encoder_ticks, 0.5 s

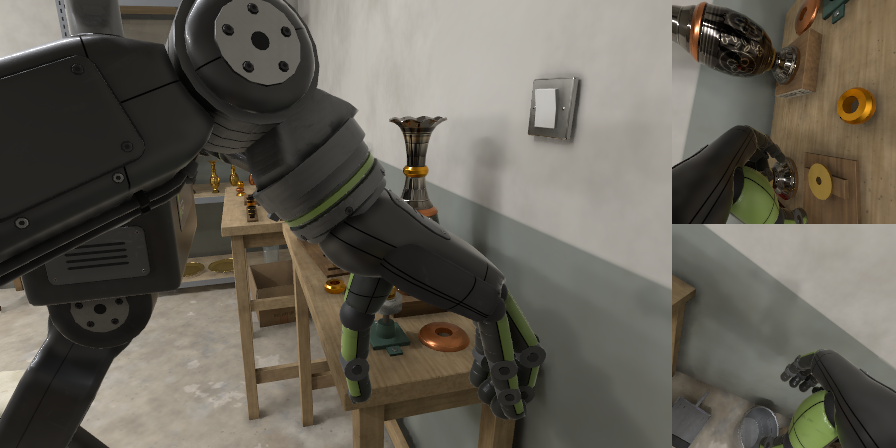R joints 105 115 -81 140 -98 78 -146, 287 -413 245, 0 0 -100, 99 -17 0, 69, tips 15 5 125, 21 89 126, 4 89 125, -12 90 122, -27 89 109. L joints 48 83 -72 132 28 -48 22, 412 324 76, 31 38 -87, -77 64 1, 39, tips 15 -9 124, 15 -84 126, 6 -44 74, -10 -40 66, -22 -39 60. Torso joints 448. Base. Camera 178 -633 429, 22 93 -30, 97 -23 -2
3238,3359,1128,3637,937,2940,390,69,15,5,125,21,89,126,4,89,125,-12,90,122,-27,89,109,2596,2995,1227,3549,2369,1502,2294,39,15,-9,124,15,-84,126,6,-44,74,-10,-40,66,-22,-39,60,448,0,0,2048

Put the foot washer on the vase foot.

3238,3359,1128,3637,937,2940,390,70,15,5,125,21,89,126,4,89,125,-12,90,122,-28,91,108,2579,2988,1219,3539,2339,1514,2309,40,15,-9,124,15,-84,126,6,-44,74,-10,-40,67,-21,-39,60,448,0,0,2048
